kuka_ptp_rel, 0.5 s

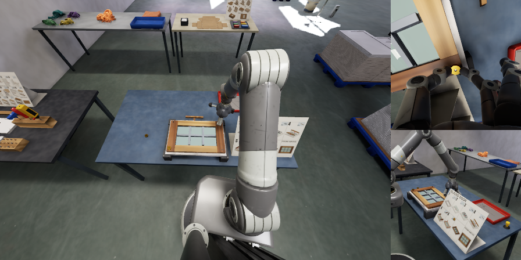R joints -15 40 -6 103 -5 44 6, 601 100 920, 0 0 -100, 98 -20 0, 17, tips 0 -22 175, 30 105 171, 0 19 178, -30 104 172. Torso joints 823. Base. Head 11 57. Camera 9 171 1679, 53 10 -84, 19 -98 0

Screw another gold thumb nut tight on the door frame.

PTP_REL {A1 -12.14, A2 2.49, A3 -15.70, A4 -0.22, A5 15.93, A6 2.56, A7 45.97}
GRIP(0.0)
SET_index({index_x 0.0, index_y -5.6, index_z 2.4})
SET_middle({middle_x 0.0, middle_y 1.5, middle_z 1.1})
SET_ring({ring_x 0.0, ring_y -5.1, ring_z 2.0})
SET_torso({t1 0.8})
